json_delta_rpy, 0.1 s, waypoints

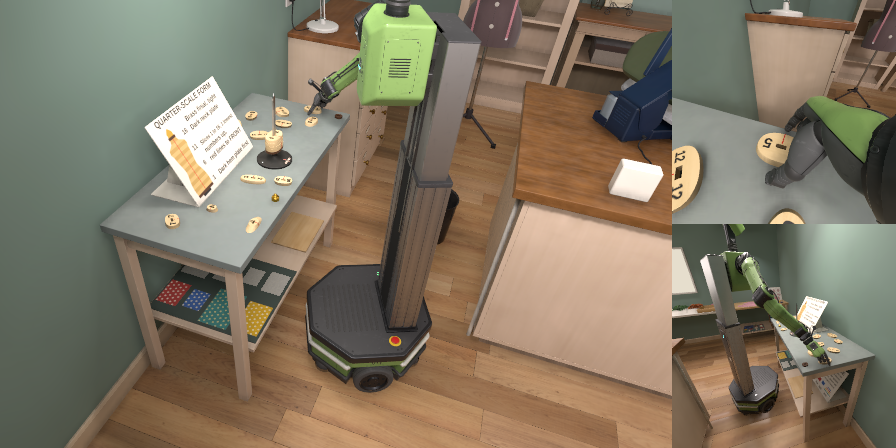R 197 -698 795, 44 -21 -87, -41 -91 1, 50, tips 16 2 124, 15 91 125, 6 44 74, -10 40 66. Base. Camera 379 1326 1811, -12 -76 -64, -99 11 6

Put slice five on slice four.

{"arm": {"position": {"x": 0.6, "y": -0.8, "z": 0.1}, "rotation": {"roll": -0.8, "pitch": 0.4, "yaw": 0.5}, "grip": 0.47, "thumb": {"thumb_x": -1.1, "thumb_y": 5.0, "thumb_z": 0.0}, "index": {"index_x": 0.0, "index_y": -4.0, "index_z": 0.0}, "middle": {"middle_x": 0.0, "middle_y": -0.7, "middle_z": -0.7}, "ring": {"ring_x": 0.0, "ring_y": 0.0, "ring_z": 0.1}}, "base": {"forward": 0.0, "left": 0.0, "turn_left": -0.1}}
